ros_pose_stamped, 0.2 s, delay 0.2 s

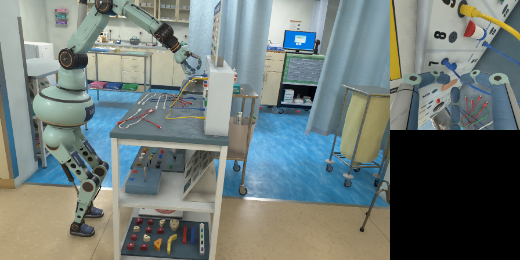R 675 -129 1118, 68 18 -71, -73 15 -66, 21, tips 0 -19 133, 16 9 132, -16 10 132. Base. Camera 687 -1699 1336, 0 94 -33, 100 2 7
pose: {position: {x: 0.6748, y: -0.1291, z: 1.1183}, orientation: {x: -0.628, y: 0.680, z: -0.179, w: 0.334}}
gripper: {position: 0.0213}
thumb: {thumb_x: 0.0000, thumb_y: -0.0187, thumb_z: 0.1328}
index: {index_x: 0.0163, index_y: 0.0095, index_z: 0.1323}
middle: {middle_x: -0.0158, middle_y: 0.0096, middle_z: 0.1324}
base: {forward: 0.0000, left: 0.0000, turn_left: 0.000}

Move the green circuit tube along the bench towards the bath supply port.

pose: {position: {x: 0.6344, y: -0.1068, z: 1.1278}, orientation: {x: -0.762, y: 0.546, z: -0.221, w: 0.269}}
gripper: {position: 0.0216}
thumb: {thumb_x: 0.0000, thumb_y: -0.0187, thumb_z: 0.1326}
index: {index_x: 0.0163, index_y: 0.0095, index_z: 0.1324}
middle: {middle_x: -0.0161, middle_y: 0.0094, middle_z: 0.1323}
base: {forward: 0.0002, left: 0.0000, turn_left: 0.000}
